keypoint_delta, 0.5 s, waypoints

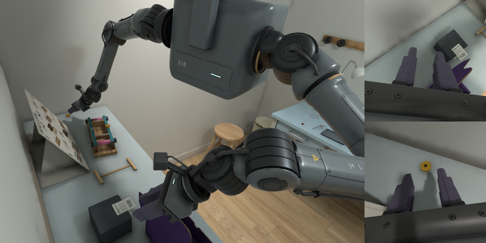R -576 700 1180, -70 66 28, 38 0 93, 40. L -39 416 319, -69 71 13, 18 0 98, 30. Base. Camera 765, 5 52 85, 99 -10 0

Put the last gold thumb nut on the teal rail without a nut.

R451545519 L500500500 B500500500
